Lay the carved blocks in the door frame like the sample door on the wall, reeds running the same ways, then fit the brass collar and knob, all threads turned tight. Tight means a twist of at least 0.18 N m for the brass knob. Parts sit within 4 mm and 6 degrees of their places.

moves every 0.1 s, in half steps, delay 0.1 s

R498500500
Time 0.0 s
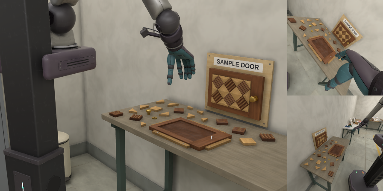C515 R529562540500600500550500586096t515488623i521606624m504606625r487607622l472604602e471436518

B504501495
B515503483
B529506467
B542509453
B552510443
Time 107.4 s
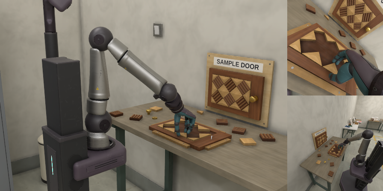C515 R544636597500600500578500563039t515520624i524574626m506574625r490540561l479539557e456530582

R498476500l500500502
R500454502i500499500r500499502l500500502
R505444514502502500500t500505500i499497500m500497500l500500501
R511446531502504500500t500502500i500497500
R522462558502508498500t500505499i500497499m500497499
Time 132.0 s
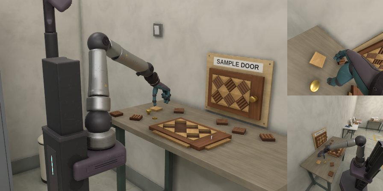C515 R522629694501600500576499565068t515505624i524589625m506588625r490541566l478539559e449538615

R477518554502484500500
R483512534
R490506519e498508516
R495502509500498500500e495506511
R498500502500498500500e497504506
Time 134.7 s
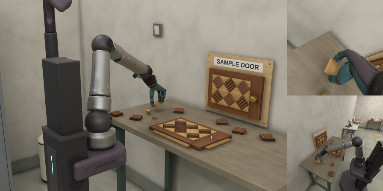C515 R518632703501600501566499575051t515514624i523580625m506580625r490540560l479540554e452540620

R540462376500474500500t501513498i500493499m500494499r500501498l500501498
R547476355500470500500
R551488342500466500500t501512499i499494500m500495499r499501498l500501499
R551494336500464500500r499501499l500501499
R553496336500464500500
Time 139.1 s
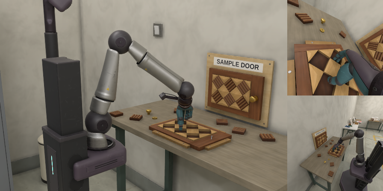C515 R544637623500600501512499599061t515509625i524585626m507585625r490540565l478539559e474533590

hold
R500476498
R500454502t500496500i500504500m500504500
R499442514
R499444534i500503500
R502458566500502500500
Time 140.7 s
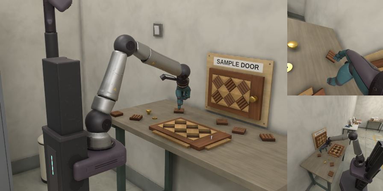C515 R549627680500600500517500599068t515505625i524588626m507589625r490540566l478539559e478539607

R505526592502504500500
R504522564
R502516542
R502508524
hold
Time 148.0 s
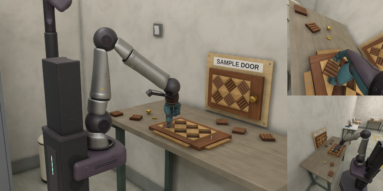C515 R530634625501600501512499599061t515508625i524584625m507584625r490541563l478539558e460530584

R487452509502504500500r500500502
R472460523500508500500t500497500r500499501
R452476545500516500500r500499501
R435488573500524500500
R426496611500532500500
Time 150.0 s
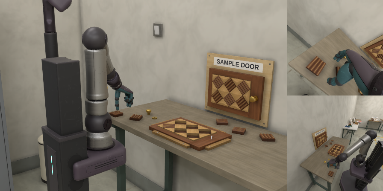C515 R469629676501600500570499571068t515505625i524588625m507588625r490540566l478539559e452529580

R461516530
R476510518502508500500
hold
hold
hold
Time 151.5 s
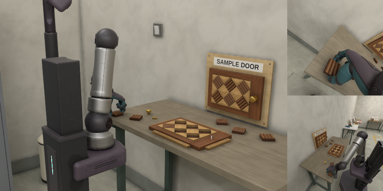C515 R461640683501600501577498564054t515512625i524581625m507581626r490540566l478539559e460532597

Rt501510499i499496500m500496499r500500498l501500499
Rt501517498i499493499m499493498r500500497l501501497
R500496498t501519497i499492499m499492498
R500476498t501519497i499490499m500489498r500500497
R502454496t501518497m500490498r500500497l500500498
R511442487500498500500t500516498i500491499l500500498
R526440475500494500500t500515498i500492499m500492498r500500497l500501498
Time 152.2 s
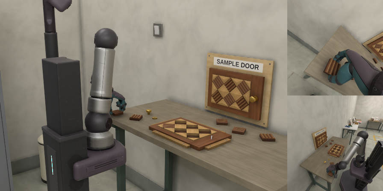C515 R461637683501600501577499564051t515514624i523580625m506580625r490540562l479540556e459531595

R548444457500488500500t500514498l500501498
R571448443500482500500i499493500m500493499r500501497l500501498
R602462448500476500500t500513499i499494500l500501498
R625478460500472500500t501512499m499494499l500501498
R637490467502472500500r500501498
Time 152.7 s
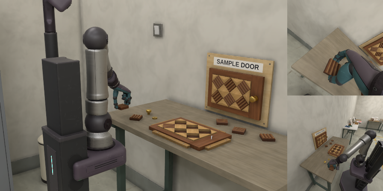C515 R471627675501600500571499571051t515513624i524580626m507580625r490541558l478541553e450529578

R637494465502472500500t501511499i500495499
R630496453502474500500r499501499l500500499
R621496442502476498500r499501499
R612496433502476498500t500512499m500494499
R607498420502476498500r500501500
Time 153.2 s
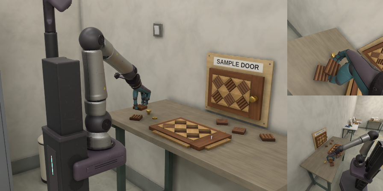C515 R497626667500600500557500583051t515513624i524580625m506580625r490542556l478542551e447530575

R601498402502474498500
R596498386502474498500
R585496363502472498500
R576498346502468498500
R573502340502466498500
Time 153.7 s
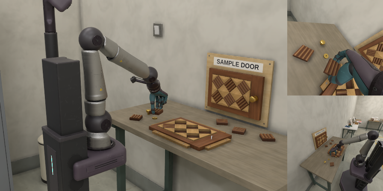C515 R517626647500600501542499591051t515513624i524580625m506580625r490543556l478542551e447530575

R576508348500466498500
R582514370500468500500
R586520393500472500500
R578522416500476500500
R566520433500480500500
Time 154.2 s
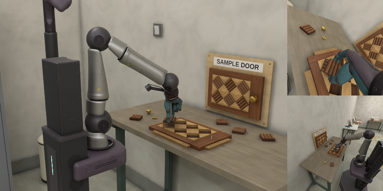C515 R532628619500600502522498598051t515513624i524580625m506580625r490543556l478542551e456530582

R548516453500486500500
R531510469
R518506482498496500500
hold
hold
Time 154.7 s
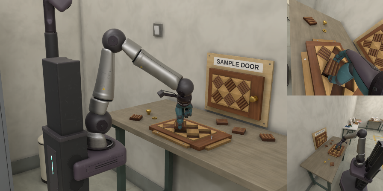C515 R542631609500600502512498599051t515513624i524580625m506580625r490543556l478542551e469532586

hold
hold
R498508498502498498500
R496514498504496498500
R496516498
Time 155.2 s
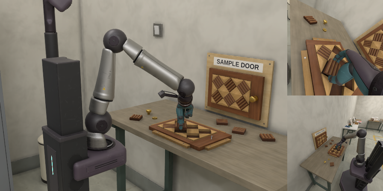C515 R542632609500600501511499599051t515513624i524580625m506580625r490543556l478542551e470532587

R498512498
R498510498
R498508498t501509499i500496500m500495499
Rt500503500i500499500m500498500
Rt500499500i500501500m500501500
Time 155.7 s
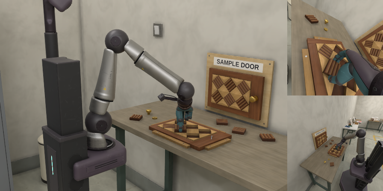C515 R542634609501600503510497599052t515513624i524580625m506580625r490543556l478542551e471532587

Rt500497500i500503500m500503500
Rt500495500i500504500m500504500
R500500498t500496500
Rt500495500
hold
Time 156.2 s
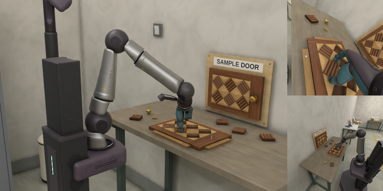C515 R542634609501600502510498599059t515510624i524584625m506584626r490543556l478542551e471532587

Rt500496500
R500498498
R500496498
hold
Rt500500499r500499502l500499501
R498498500t500502500r500497503l501497503
Rr500498506l500499504
Rr500499504l501499503
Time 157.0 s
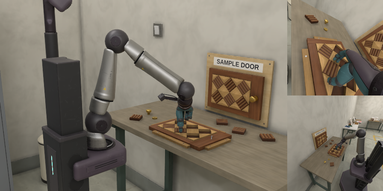C515 R542634608501600503510497599062t515507624i524584625m506584626r490542558l478541552e471532587

Rr500500503l501500506
R500496498r500500502
R500476498r500500502
R498456500t500497500i500504500m500504500r500500502
R489452509500510500500r500500502
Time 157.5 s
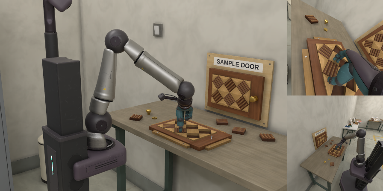C515 R542633609501600503510497599061t515508624i524584625m506584626r490540563l479539559e471532587

R476462522500520500500r500500502
R458478542500538500500r500500502
R444490562500554500500
R446496584500564500500
R457498597498570500500
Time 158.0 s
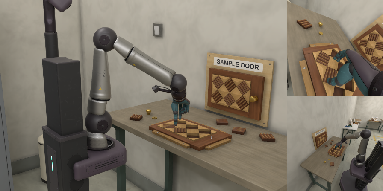C515 R537626614501600502527498596067t515506624i524588625m506588626r490540566l479539559e458530582

R469498601498568500500
R475498593500560498500
R476496581502550498500
R477496571504542498500
R474496565504540498500
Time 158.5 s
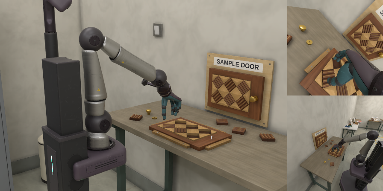C515 R530627633501600499565500576067t515506624i524588625m506588626r490540566l479539559e447530576

R474498563502538498500
R465498558502538500500
R456498548502540500500
R448498541502542500500
R443498538502542498500
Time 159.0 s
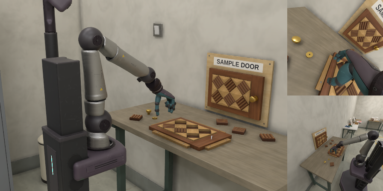C515 R524627645501600500583499556067t515506624i524588625m506588626r490540566l479539559e447530576

R443498536502542498500
R423500533500552500500
R394502530500568500500
R379506536502578498500
R388514551502580498500
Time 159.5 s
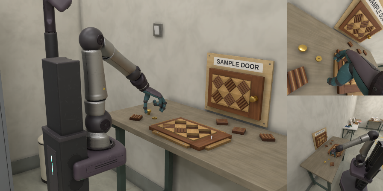C515 R510627652501600499597500526067t515506624i524588625m506588626r490540566l479539559e448530576

R409520561502574498500
R429526561500564500500
R447524551500550500500
R463518536500536500500
R478512520500522500500e531514549
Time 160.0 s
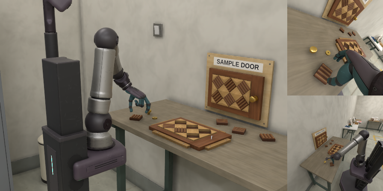C515 R492631664502600499598498478067t515506624i524588625m506588626r490540566l479539559e461531593

R487506509500512502500
R494502505500506502500
hold
hold
R500500498
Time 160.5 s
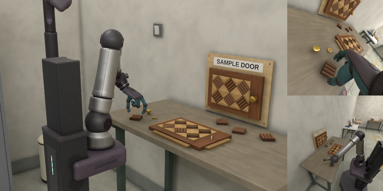C515 R489632667501600499595498468067t515506624i524588625m506588626r490540566l479539559e465533599

hold
hold
R500514496
R500530496
R500538496t501506500i500497500m500497499r500500499
R500538496t500503500m500497500r500499500
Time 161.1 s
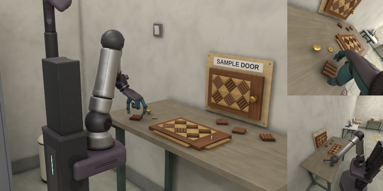C515 R489635667501600499595499468067t515506624i524588625m506588626r490540566l479539559e466533600

R500528496t500507500i500496500m500496500r500500499
R500518498t499500500i500499500m500500501r500500501
R500508498t500499500m500499500
Rt500498500
hold
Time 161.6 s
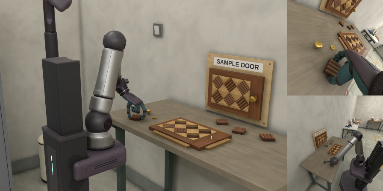C515 R489640667501600499595499468060t515510624i524585625m506585626r490540566l479539559e468535603

Rt500505500i500495500m500495500
hold
Ri500495500m500495500
Ri500499500m500499500
Rt501510499i499496500m500496499r500500498l500500499
Rt501517498i499493499m500493498r500500497l500500497
R500494498t501519497i499492499m500491498
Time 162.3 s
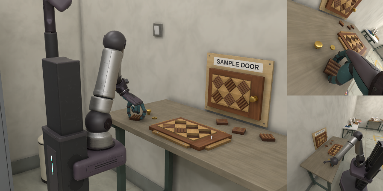C515 R489640667501600499595499468053t515513624i524581625m506581626r490540566l479540559e468535604

R500476498t501519497i500490499m500489498r500500497
R502454496t501518497m500490498r500500497l501501498
R513442491t501516498l501501498
R527442483500498500500t501515498i499492499m499492498r500500497l501501498
R552448473500494500500t501514498i499493499r500500497l500500498
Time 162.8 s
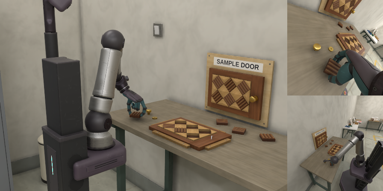C515 R489635666501600499595499468051t515514624i524580625m507580625r490540561l479540555e466533600

R575456461500492500500m500493499l500500498
R598470449500490500500t500513499i500494500r500501497l500500498
R615482439500488500500m500494499l500501498
R626492432500486498500
R630496429500486498500t501512499r499501499
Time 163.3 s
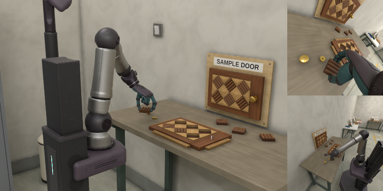C515 R504627659501600499596499473051t515513624i524580626m507580625r490541557l479541552e461531589

R632498429502486498500
R630500429502486500500t501511499i499495499m500494499r500501499
R622506434502488500500r500502499
R611514439500488498500
R592518451500490498500
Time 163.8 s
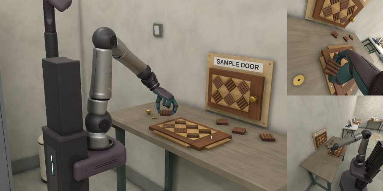C515 R530627645501600500599499483051t515513625i524580625m506580625r490542556l478541551e459530584

R573518461500492498500t500512499i500494500
R549514471
R534510479
R519506488
hold
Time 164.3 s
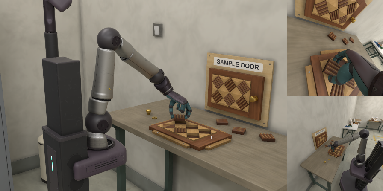C515 R544630637501600499599499488051t515513625i524580626m507580625r490543556l478541551e464531585

hold
hold
R500500498500498500500
hold
hold
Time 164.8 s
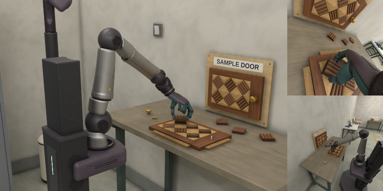C515 R546631637501600499599499488051t515513625i524580626m507580625r490543556l478541551e465531586

hold
R500506496500502500500
R500512496
R500516496
R500512498500502500500t502511499i499495499
R498510498
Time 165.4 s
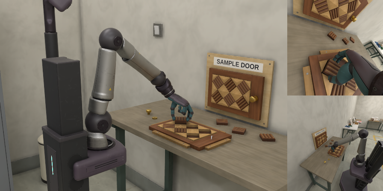C515 R546633637501600499599499488051t515513625i524580626m507580625r490543556l478541551e465531586

R498508500t501509499i500496499m500496499
Rt500503500i500499500m500499500
Rt499499500i500501500m500501500
R500500498t499497500i500503500m500503500
Rt499495500i500504500m500504500
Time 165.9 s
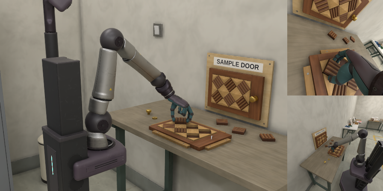C515 R546634637501600499599499487054t515512625i524581625m507581625r490543556l478541551e466531587

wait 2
R498500498t499495500
hold
R498498498t500495500
R498496498
Rt500496500
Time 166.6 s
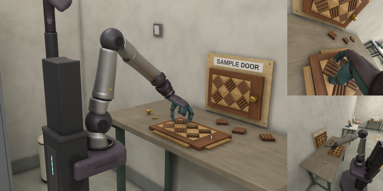C515 R546634637501600499599499487060t514509625i524584625m507584625r490543556l478541551e466531587

Rt500499500r500499501l500500501
Rt500502500r500497503l500499502
Rr500498506l500498505
Rt500503500r500500505l500499503
Rr500500503
